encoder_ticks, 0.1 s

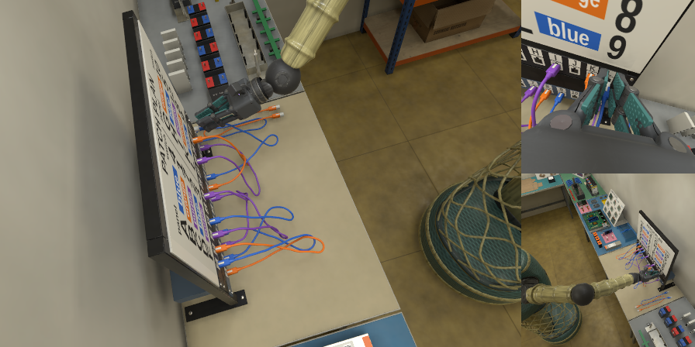R joints 136 43 10 95 2 30 139, 952 -547 1042, 92 -18 -34, -19 -98 0, 12. Torso joints 619. Base. Camera 981 39 1757, -11 -46 -88, -89 43 -12
3592,2538,2162,3132,2069,2386,3628,12,619,0,0,2048

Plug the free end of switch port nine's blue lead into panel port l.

3588,2536,2163,3123,2073,2376,3628,0,619,0,0,2048
